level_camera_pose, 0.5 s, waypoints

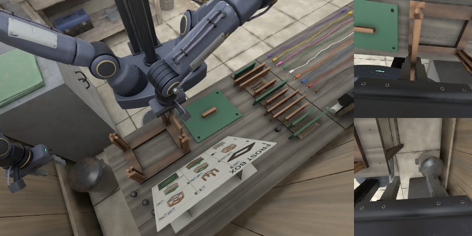R -494 576 122, 0 100 0, -84 0 -54, 56. L -75 545 308, -7 99 11, -84 0 -54, 8. Base. Camera 777, -8 88 46, 100 9 0
R376644281500600500416500446056 L481636327493599511416500446008 B500500500

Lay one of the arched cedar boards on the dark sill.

R376644280500600500416500446056 L481639327493599511416500446000
